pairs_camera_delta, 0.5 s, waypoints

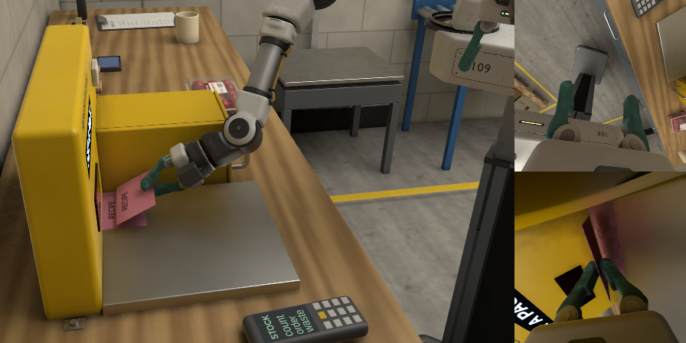R -193 28 1056, -87 50 5, 45 73 52, 1. L 324 -139 789, -2 88 48, -85 -27 46, 72. Camera 1486, 3 -88 -48

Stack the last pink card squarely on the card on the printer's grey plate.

R: position x=-1 y=+0 z=+1 rotation rx=+0.1 ry=+0.0 rz=+0.0 grip=-1 | L: position x=+0 y=+0 z=+0
